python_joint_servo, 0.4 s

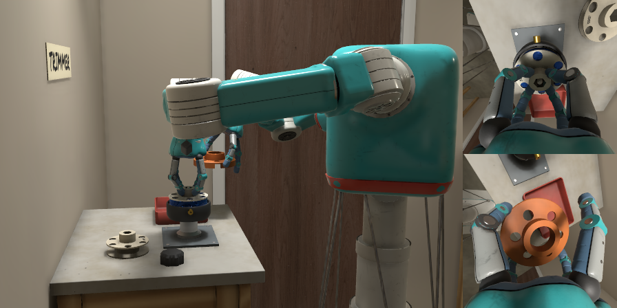R joints 56 26 -45 115 -127 95 -59, 430 -29 148, 31 34 -89, 74 -68 0, 103, tips 0 -60 123, 75 0 122, 0 56 123, -75 0 122. L joints 70 47 -65 106 -97 93 136, 430 165 113, -1 0 -100, 43 90 0, 24, tips 0 20 122, 21 0 122, 0 -18 123, -19 0 122. Torso joints 511. Base. Camera 19 1260 388, 27 -95 -16, -96 -27 0
right.servo_j([0.970, 0.459, -0.781, 2.013, -2.217, 1.666, -1.026])
right.gripper.move(0.103)
right.move_thumb(0.000, -0.060, 0.123)
right.move_index(0.075, 0.000, 0.122)
right.move_middle(0.000, 0.056, 0.123)
right.move_ring(-0.075, 0.000, 0.122)
left.servo_j([1.230, 0.816, -1.128, 1.853, -1.697, 1.622, 2.376])
left.gripper.move(0.024)
left.move_thumb(0.000, 0.020, 0.122)
left.move_index(0.021, 0.000, 0.122)
left.move_middle(0.000, -0.018, 0.123)
left.move_ring(-0.019, 0.000, 0.122)
torso.move(0.511)
base.move(0.000, 0.000, 0.000)

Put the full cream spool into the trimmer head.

right.gripper.move(0.088)
right.move_thumb(0.000, -0.040, 0.124)
right.move_middle(0.000, 0.025, 0.121)
left.servo_j([1.215, 0.810, -1.139, 1.849, -1.715, 1.609, 2.374])
left.gripper.move(0.009)
left.move_thumb(0.000, 0.003, 0.114)
left.move_index(-0.002, 0.000, 0.110)
left.move_middle(-0.003, 0.007, 0.108)
left.move_ring(0.002, 0.000, 0.111)
